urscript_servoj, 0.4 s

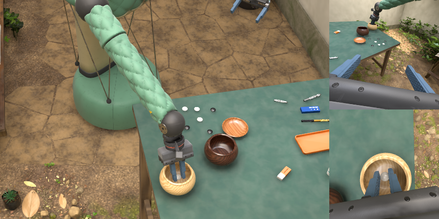R joints -60 144 15 58 137 -43 -158, 1009 -674 60, 34 -16 -93, -42 -91 0, 21. L joints 47 34 -27 113 -82 68 -30, 739 66 212, 11 -94 -34, -99 -11 -4, 110. Torso joints 493. Camera 1616 -1513 1499, -43 53 -73, 75 66 4
servoj([-1.0498, 2.5114, 0.2676, 1.0154, 2.3825, -0.7459, -2.7571]) # right
rq_move(207) # right
servoj([0.8164, 0.6000, -0.4783, 1.9758, -1.4274, 1.1856, -0.5268]) # left
rq_move(0) # left
set_torso([0.493])

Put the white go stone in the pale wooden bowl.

servoj([-1.0244, 2.5124, 0.2674, 1.0147, 2.3824, -0.7723, -2.7606]) # right
rq_move(213) # right
servoj([0.8190, 0.6009, -0.4790, 1.9746, -1.4258, 1.1863, -0.5262]) # left
set_torso([0.471])
